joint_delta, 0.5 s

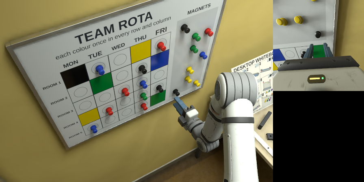R joints 9 53 127 -29 -90 -89, 644 12 986, 94 33 -1, -1 1 -100, 35. Torso joints 576. Camera 19 246 1880, 63 -5 -78, -13 -99 -4

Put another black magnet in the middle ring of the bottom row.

R535505464466528517500
